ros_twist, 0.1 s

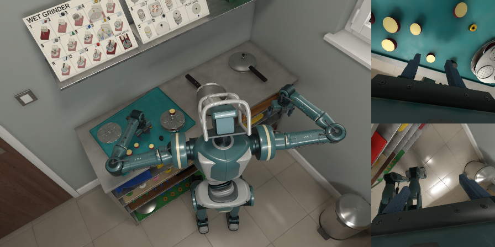R 276 -367 194, 0 0 -100, 0 -100 0, 110. L 275 429 111, 0 -1 -100, 67 -74 1, 54. Base. Camera -614 140 1498, 57 2 -82, -7 -100 -7

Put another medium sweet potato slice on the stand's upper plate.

right_twist: {linear: {x: 0.000, y: 0.000, z: 0.000}, angular: {x: 0.00, y: 0.00, z: 0.00}}
right_gripper: {position: 0.110}
left_twist: {linear: {x: -0.176, y: 0.143, z: -0.058}, angular: {x: 0.02, y: 0.00, z: 0.00}}
left_gripper: {position: 0.054}
cmd_vel: {linear: {x: 0.000, y: 0.000}, angular: {z: 0.00}}
